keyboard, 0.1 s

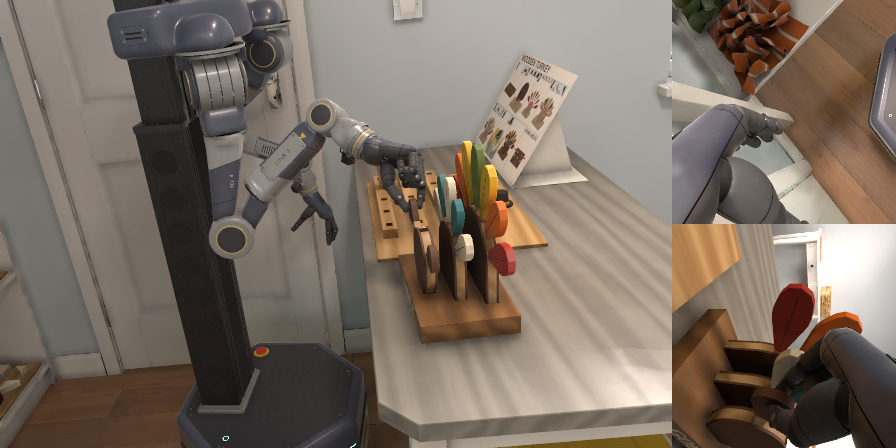R 97 405 998, 14 69 -71, 99 -10 11, 1, tips 15 34 124, 16 56 125, 6 45 63, -10 43 56, -22 41 51. L -154 748 1670, -42 91 6, -90 -42 12, 96, tips 15 12 123, 21 -106 124, 4 -106 125, -13 -107 122, -28 -104 102. Base. Camera 1310, -4 40 92, 99 11 0

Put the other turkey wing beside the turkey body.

R> f1 s1 q1 x1
